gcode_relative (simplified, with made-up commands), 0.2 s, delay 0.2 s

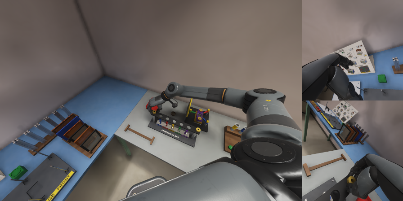R 518 -168 146, -1 4 -100, 32 95 4, 16, tips 16 29 123, 25 62 124, 6 62 125, -14 42 56. L 349 603 357, 0 0 -100, -23 -97 0, 96, tips 17 13 122, 29 -106 123, 6 -107 125, -18 -107 121. Base. Head -17 48. Camera 126 -23 721, 64 -20 -74, -30 -95 0

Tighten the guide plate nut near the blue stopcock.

T1 G91 G1 X0.5 Y-1.0 Z2.0 A0.2 B0.2 C5.7 S3.7
T1 M100 (thumb) -3.8 -23.1 8.0
T1 M100 (index) 1.0 13.1 4.0
T1 M100 (middle) 0.0 15.0 6.0
